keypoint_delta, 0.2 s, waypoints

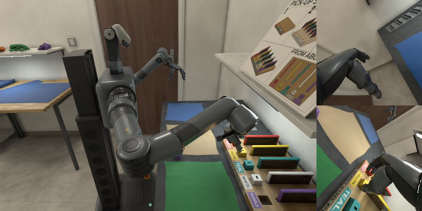R 302 492 585, 36 93 2, -7 0 100, 45, tips 17 16 124, 26 77 124, 6 77 125, -13 40 67. L 120 428 1293, 0 100 0, -99 0 -15, 96, tips 17 13 122, 29 -106 123, 6 -107 125, -18 -107 121. Base. Camera 1379, -2 45 89, 100 5 0

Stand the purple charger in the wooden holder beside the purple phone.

R477497496507500513489500511t500500500i500500500m500500500r500500500 L500500500 B500500500
